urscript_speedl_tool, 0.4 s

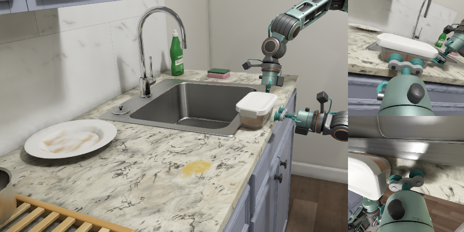R 298 405 1101, -19 94 -28, 13 30 94, 40. L 296 392 957, -86 -7 51, 51 1 86, 40. Camera 1340, -3 37 93, 100 7 0

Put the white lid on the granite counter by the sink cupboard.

speedl(in_tool([0.000, 0.013, -0.111, -0.04, -0.01, -0.01]), a=5) # right
rq_move(0) # right
speedl(in_tool([0.000, 0.000, 0.000, 0.00, 0.00, 0.00]), a=5) # left
rq_move(0) # left
